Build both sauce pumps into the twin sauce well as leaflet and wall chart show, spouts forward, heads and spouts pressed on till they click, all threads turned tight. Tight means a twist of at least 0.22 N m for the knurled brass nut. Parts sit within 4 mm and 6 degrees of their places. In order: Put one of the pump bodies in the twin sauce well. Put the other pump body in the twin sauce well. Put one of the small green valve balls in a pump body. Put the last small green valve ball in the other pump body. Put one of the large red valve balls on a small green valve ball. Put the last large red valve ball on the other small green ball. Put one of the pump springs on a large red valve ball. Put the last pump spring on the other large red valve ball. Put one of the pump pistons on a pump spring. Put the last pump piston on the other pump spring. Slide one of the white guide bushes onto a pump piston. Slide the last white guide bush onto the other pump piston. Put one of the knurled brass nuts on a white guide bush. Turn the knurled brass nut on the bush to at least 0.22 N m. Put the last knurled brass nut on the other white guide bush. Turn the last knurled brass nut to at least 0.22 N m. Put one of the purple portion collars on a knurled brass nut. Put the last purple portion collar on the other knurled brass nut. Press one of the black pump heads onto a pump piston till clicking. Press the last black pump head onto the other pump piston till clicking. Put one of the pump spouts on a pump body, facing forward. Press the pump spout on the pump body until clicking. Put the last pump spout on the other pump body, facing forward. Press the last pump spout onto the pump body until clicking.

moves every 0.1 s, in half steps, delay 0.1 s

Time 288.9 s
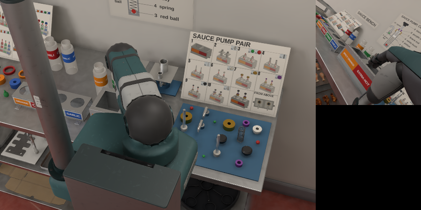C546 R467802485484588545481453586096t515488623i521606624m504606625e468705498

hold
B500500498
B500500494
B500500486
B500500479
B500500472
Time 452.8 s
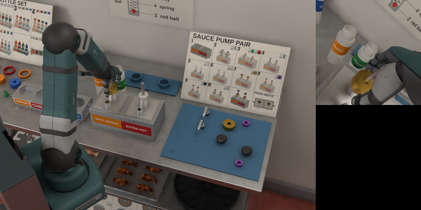C546 R445798567492600503535500594064t515507625i521586626m504586625e430676484

hold
hold
hold
R502478497499502502500
R505454496499504502500t500499500i500501500m500501500
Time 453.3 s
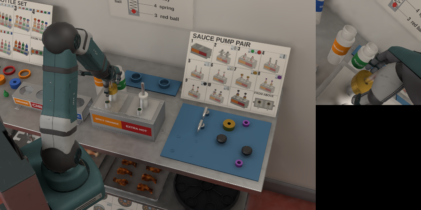C546 R445798567492600503535500594063t515508624i521586626m504586625e430676485

R511434493500504500500
R521426487501504498500
R540432479501508498500
R560444473498514499500
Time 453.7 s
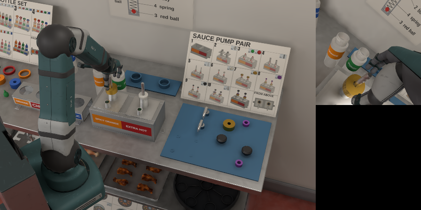C546 R447786566492600504537500593064t515507624i521586626m504586625e428672475

R580460466498518499500
R596474463498522499500
R607488461499524497500
R613500462499524497500
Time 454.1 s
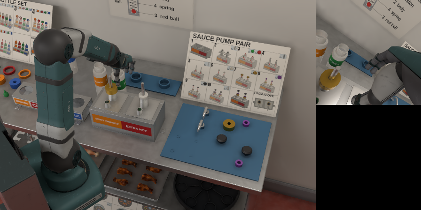C546 R461777559493600504548500588064t515507624i521586626m504586625e429670467

R614508465498522496500
R614514467498522496500
R615520470498522496500
R616526473499520497500
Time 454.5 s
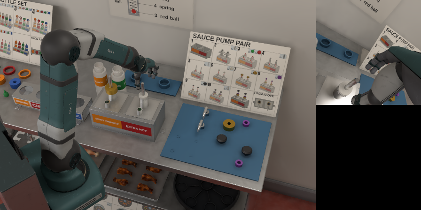C546 R483778552495600504562500579064t515507625i521586626m504586625e434670467

R615530475498518496500
R614532476498518496500
R612536480498516496500
R611540484499516497500
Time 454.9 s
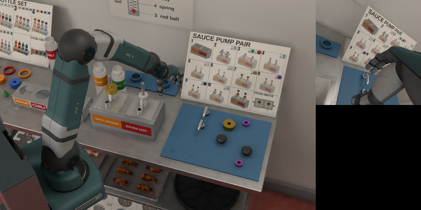C546 R505783547496600504572500570064t515507625i521586626m504586625e444674473

R610544486499514497500
R609546488498512496500
R607548491498510496500
R605552495499510497500
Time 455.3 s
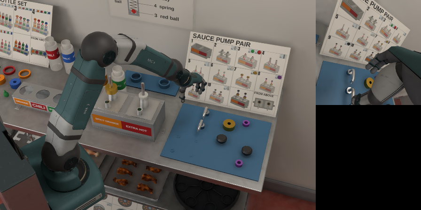C546 R527792545498600503578500562064t515507624i521586626m504586625e457682478

R603558498499508497500
R600562499499508497500
R595568500499506497500
R589572503499504497500
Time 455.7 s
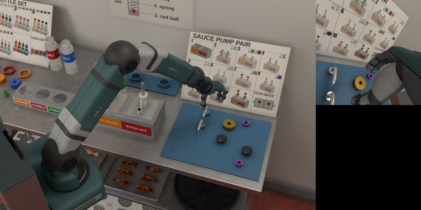C546 R547803544499600501582500557064t515507624i521586626m504586625e471694484

R574576504499504497500
R559574507
R537564503
R520550502
